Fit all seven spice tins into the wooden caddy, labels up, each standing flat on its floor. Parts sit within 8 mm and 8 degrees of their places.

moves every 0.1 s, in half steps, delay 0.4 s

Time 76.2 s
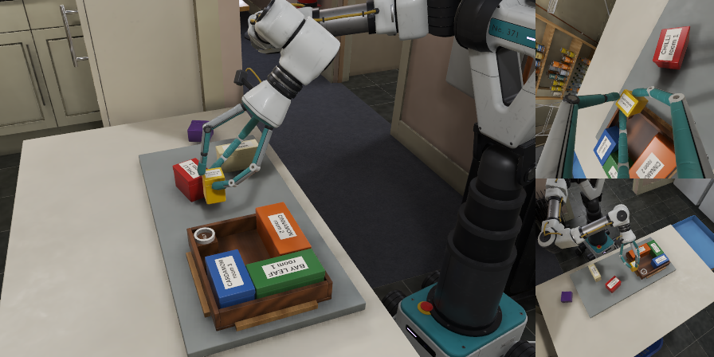C534 R470626447437575481572566521032t500482697i523510699m477509699e502590547

R511508482
hold
hold
hold
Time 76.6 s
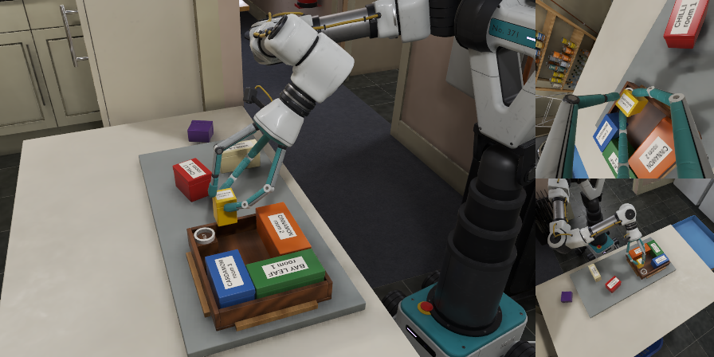C534 R476631435438575478571566525032t500482697i523510699m477509699e502592537

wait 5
R502504499
R501512496
R499520496
R501524496
R500528500
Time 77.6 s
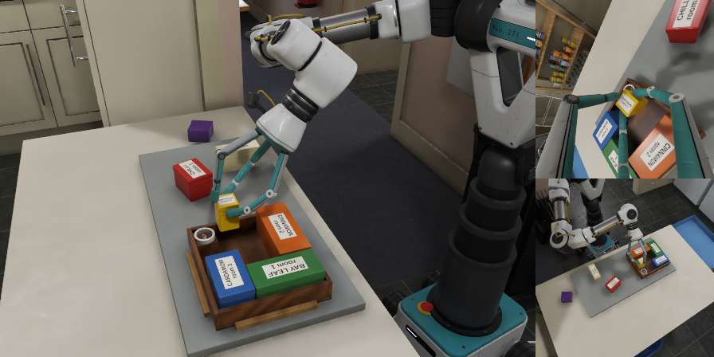C534 R477632434438575478571566525032t500482697i523510699m477509699e502593535

R498530501
R498530501
R498528499
R502522499
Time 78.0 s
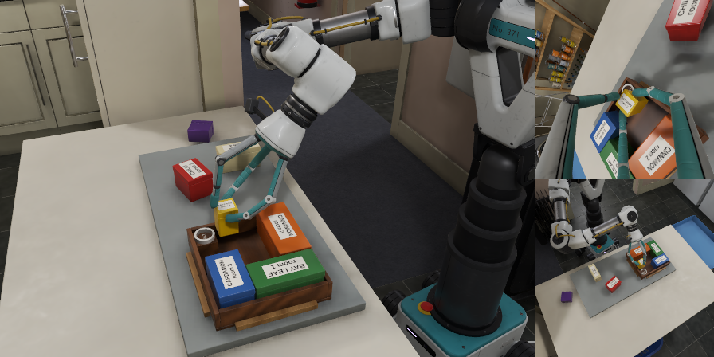C534 R476635433438575478571566525032t500482697i523510699m477509699e502595535

R502516499
hold
hold
hold
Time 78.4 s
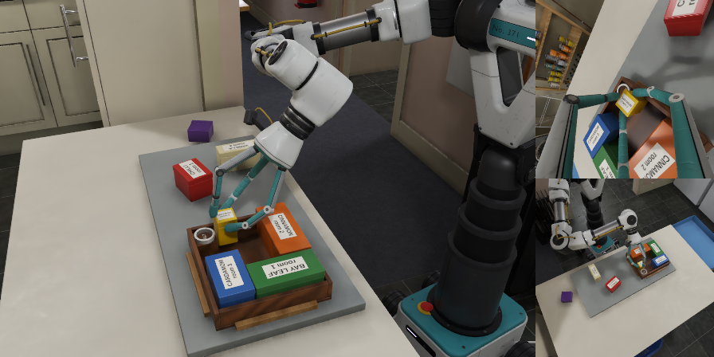C534 R475641433438575478571566525032t500482697i523510699m477509699e503598536

R502496499m511498498
R501494498t500497501i493500499m508500499
R499494498t500490502i500504500m500505500
Rt500484502i506507500m493508500
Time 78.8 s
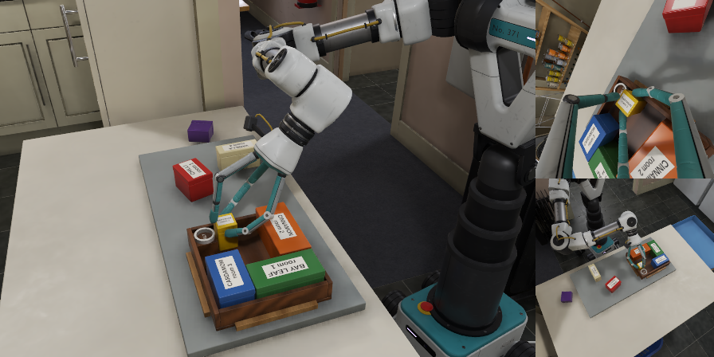C534 R475643433438575478571566525032t500482697i523510699m477509699e503599536

Rt500486501i507507500m492508500
R502496499i507506500m492506500
Ri503502500m497502500
Ri502502500
Ri501501501
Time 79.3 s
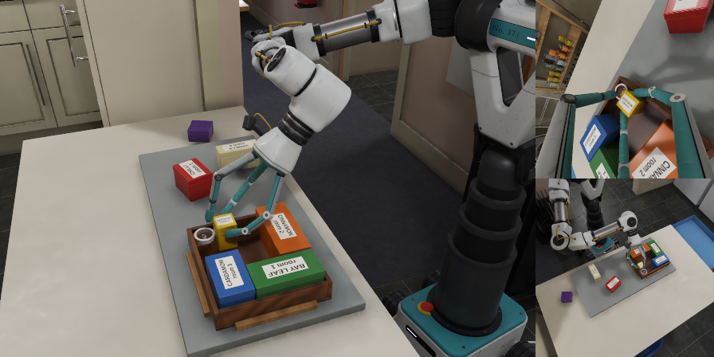C534 R475643433438575478571566525043t500473699i525513699m475513699e503598536

hold
Ri502502501
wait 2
R502478501t500494500i507505500m495503500
R500456506498498499500t500488500i514509500m491505500
R493440533500494500500t500484500i516509500m486508500
R484440566501490498500t500483500i514508500m485509500
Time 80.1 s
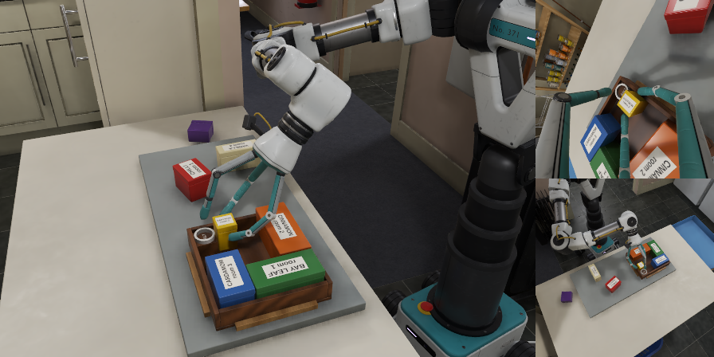C534 R475642433438575478571566525058t500465699i531517699m469518699e503598536

R474452601502486499500t500488500e513464626
R469464620501484498500e528464653
R468474630502482501500i501500500
R468478632502480501500
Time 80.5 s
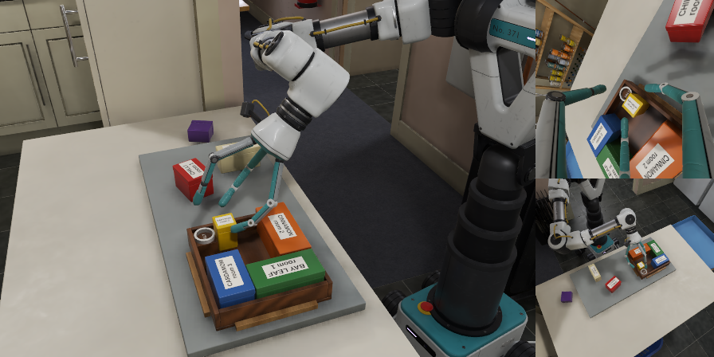C534 R474637435438575477571566526082t500453699i543525700m460523699e503596538

R469482628502480501500
R471484621500482500500
R476488603500484500500
R481490584500488500500
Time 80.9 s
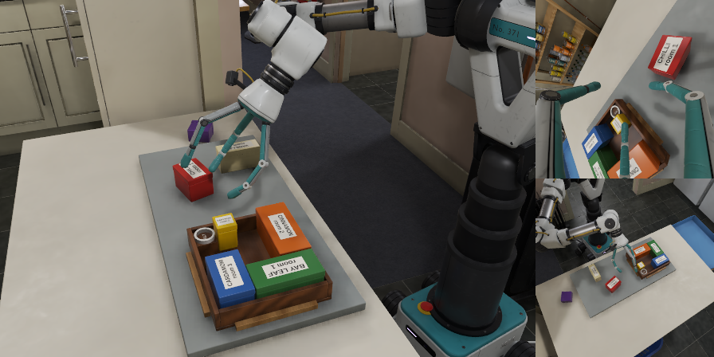C534 R468630457441576471568565534104t500441699i551529700m450529699e506590562

R485492560500490500500
R489494540
R496496522
hold
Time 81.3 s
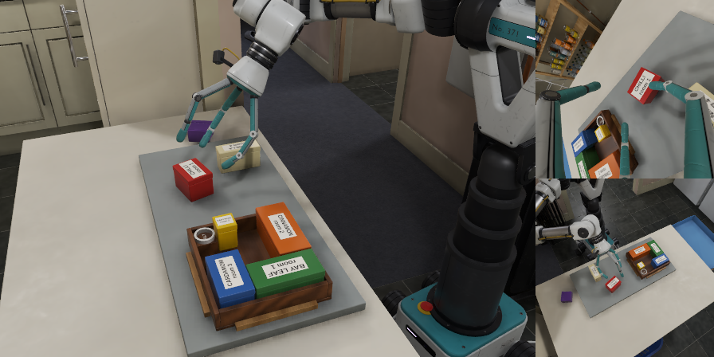C534 R463628477445576466564565541104t500441699i551529700m450529699e518584586

hold
hold
R502498501
hold
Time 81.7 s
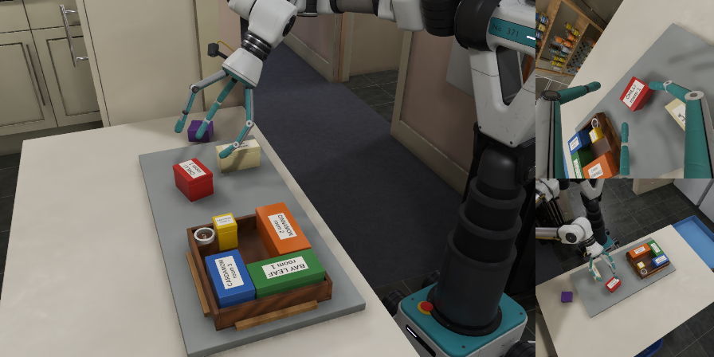C534 R461627484446576463562565543104t500441699i551529700m450529699e525581595

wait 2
R494512492
R485528486
R475546479500498500500
R470552475
R470550475
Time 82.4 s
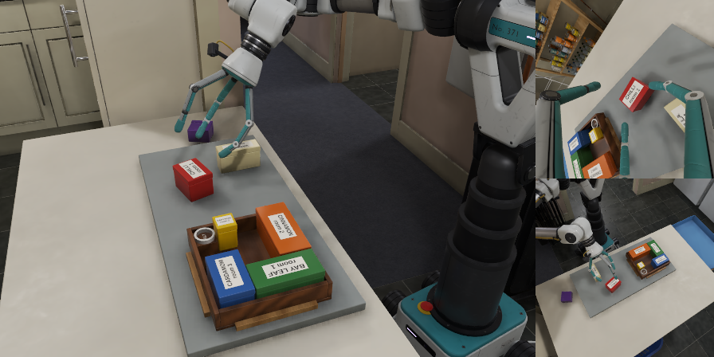C534 R461627484446576464562565543104t500441699i551529700m450529699e525581595

R473542478499500502500
R482532483
R487522488
R494512492
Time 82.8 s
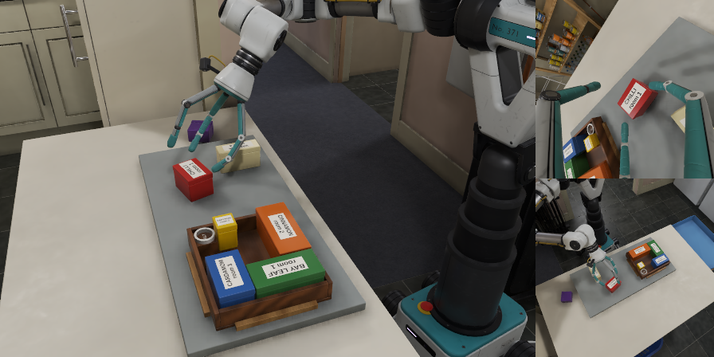C534 R457634481447576463562565544104t500441699i551529700m450529699e523584592

hold
hold
hold
Rt500503500i498499500m503498500
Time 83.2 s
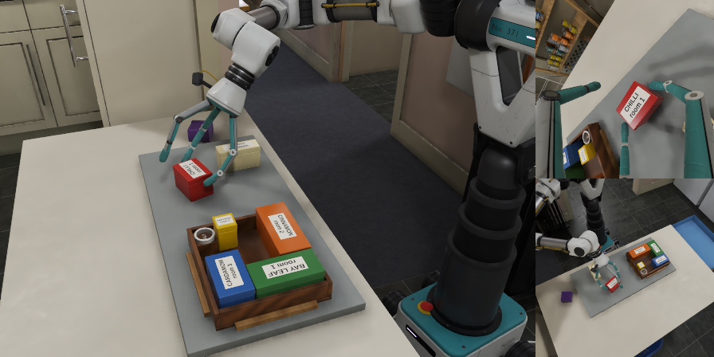C534 R453641478446576463562565544104t500441699i551529700m450529699e521588589

R504498499t500509500i493496500m508495500
Rt500512500i490494500m511494500
R506500502t500512500i490494500m510494500
Rt500505500i501501500m500500501
R506500502t500501500i497500500m503499500
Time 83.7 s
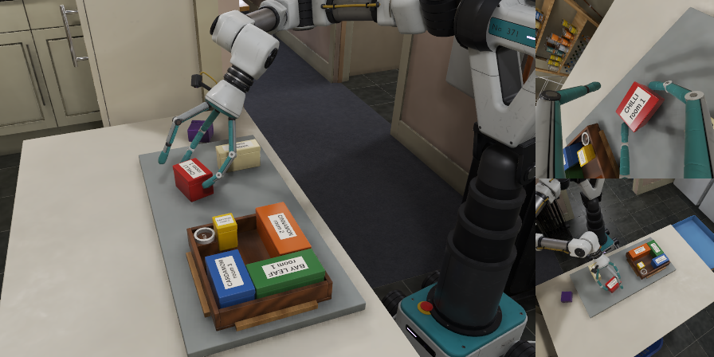C534 R452642478446576463562565544102t500443699i550529700m451528699e520588588

Rt500503499i492497499m509497499
Rt500507499i487494499m513494499
R504498499i488494499
hold
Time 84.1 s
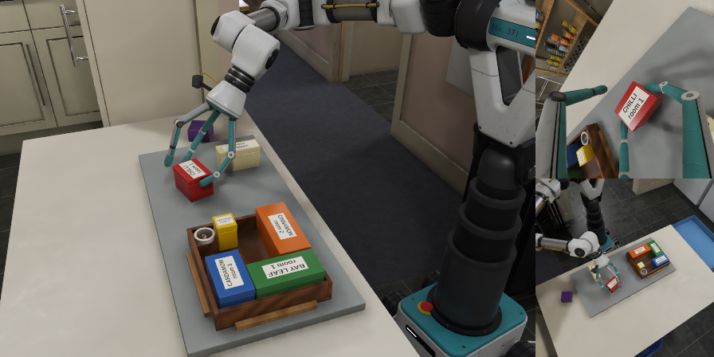C534 R452642478446576463562565544085t500455699i545525700m456524700e521588589

Rm511497499
Rt500495501i492499500m505501500
Ri491499500m506501500
Ri490499500m507501500
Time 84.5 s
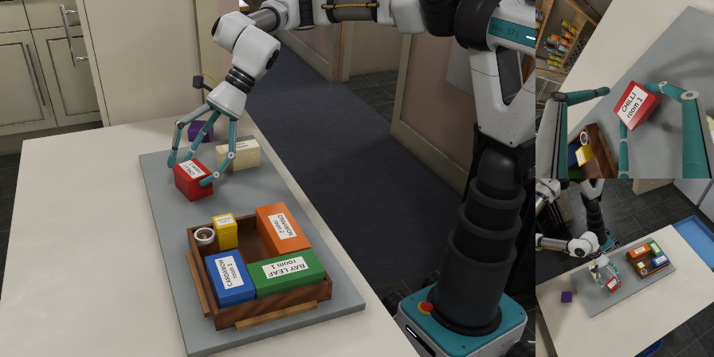C534 R453643478446576463562565544078t500461698i544523700m458521699e521588589

Ri489499499m508501499
Ri487498499m510500499
Ri486498499m511500499
R502496499i486497499m512499499
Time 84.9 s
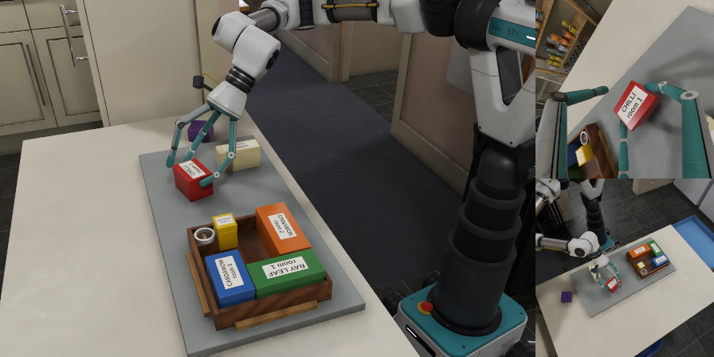C534 R453643478446576463562565544081t500457699i544523700m457522700e521588589

R502480499i485497499m513499499
R505460497500498500500i484497498m515499499e500482506
R508436488500490500500i483496498m516498499
R513422477500482500500i482496498m517498498
R515434461500470500500i481496498m518497498
R520456450500462500500i480496498m519496498
R522476444498456501500i479496498m520496498
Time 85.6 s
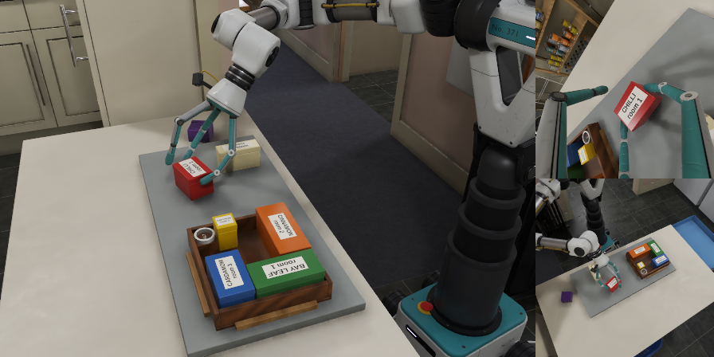C534 R453640478446576463562565544081t500457699i543523700m457523700e521587589

R522484442498454501500i478495497m521495497
R522488442498454499500i477495497m522495497
R523488440500454500500m523495497
R521488439500454500500i476495497m524494497
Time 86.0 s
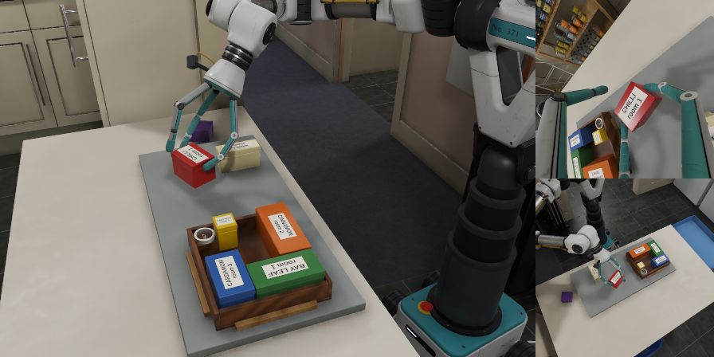C534 R455629472453576455554565553081t500457699i542523700m457524700e519585587

R523486440499454502500i475495496m525494496
R521486439498454501500i474495496m526494496
R521486439498456499500i473494496m527493496
R521488439498456499500i472494496m528493496
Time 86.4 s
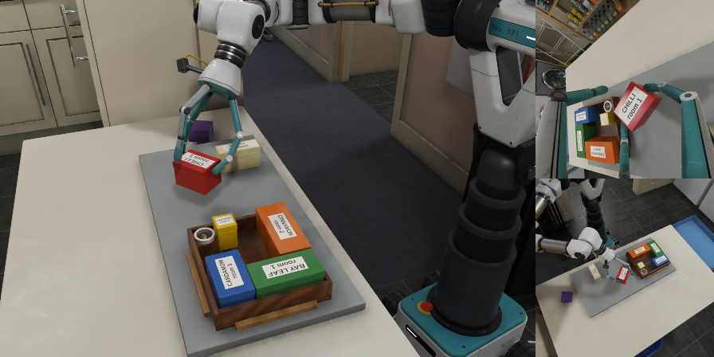C534 R460627461467576443538566565081t500457699i542523700m457524700e516587583

R521486437500454500500i471494495m529493495
R521488437500454500500m530493495
R521488437500454500500i470494495m531493495
R521488437500456500500i469494494m532493494
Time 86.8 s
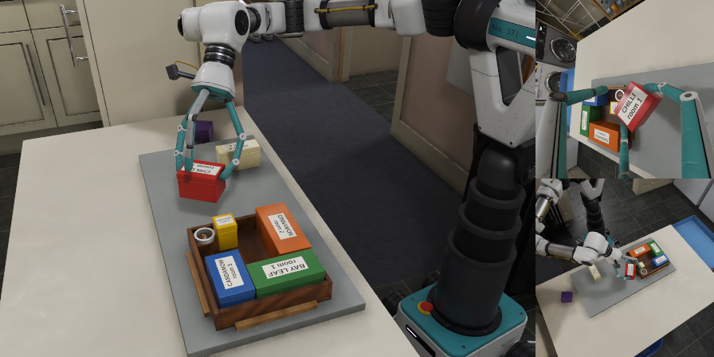C534 R464626450484575436518566573080t500457699i542523700m457523700e512590575

R521486437499456502500i468493494m533492494
R524490434499462502500i467493494m534492494
R525496430499468502500i466493494m535492494
R528502429500478500500m536492493
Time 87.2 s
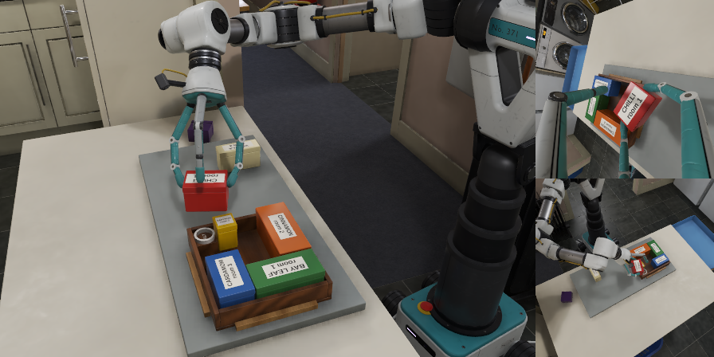C534 R468624439502575434498566575080t500457699i542522700m457523700e507593562

R529506433500488500500i465493493m537492493
R525506447i464493493m538492493
R518504464i463493493m539492493
R510500480i462492492
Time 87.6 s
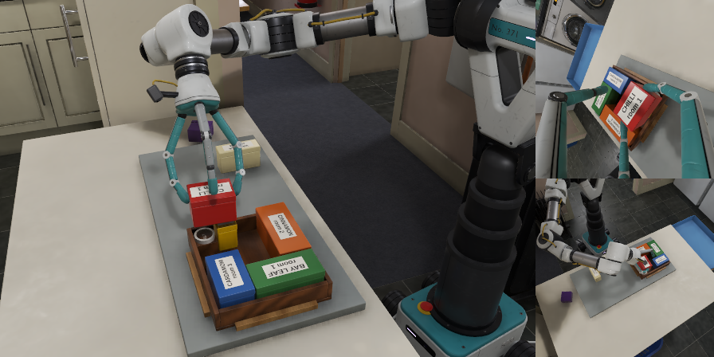C534 R472623429517575436481566573080t500457699i542522700m457522700e503593548

Ri461492492m540491492
R503498497m541491492
Ri460492491m542491491
Ri459492491m543491491
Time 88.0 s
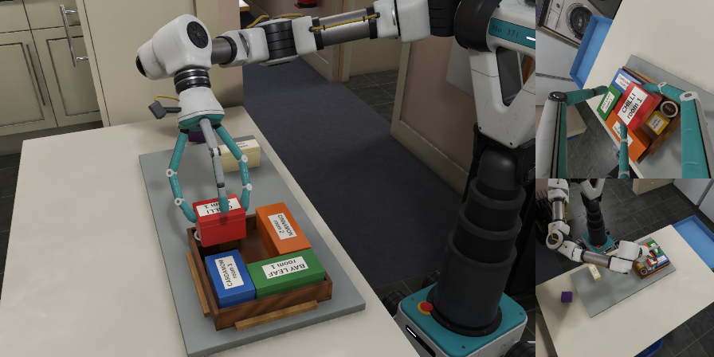C534 R477624418522575438476566571080t500457699i542522700m458522700e502594539

Ri458492491m544491491
Ri457492490
Rm545491490
Ri456492490m546491490
hold
Ri455491490
Ri454491490m546492490
R504500501
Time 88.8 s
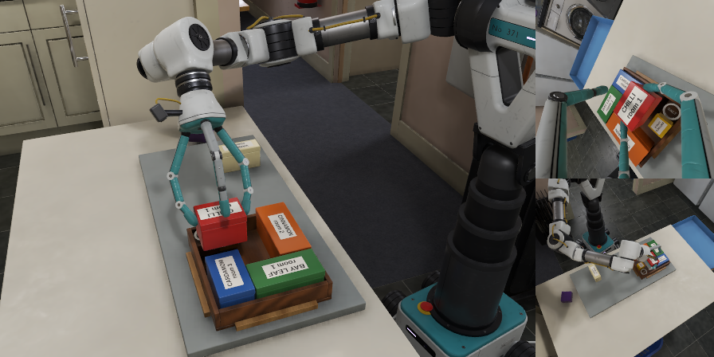C534 R477625417521575437476566571079t500457699i542522700m458522700e502594538

R505506504i454492490
R505514505502500501500m547492490
R503520503i453492490
R504526499
R505530497m547493489
R505530497i453493489
R502530499
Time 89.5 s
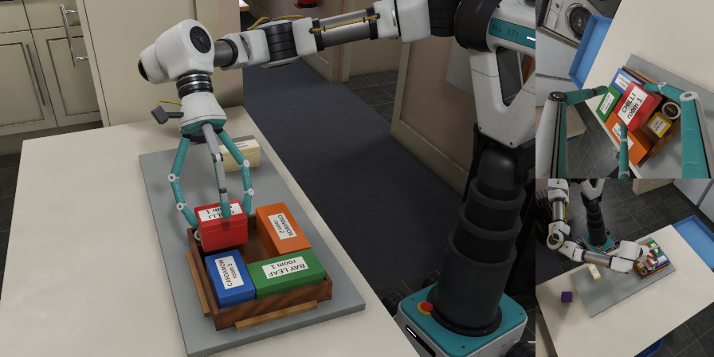C534 R478627417521575438476566571079t500457699i542523700m458522700e502595539

R500530500
R497532503m548494489e503510503
R497530503
R499528502i452493489
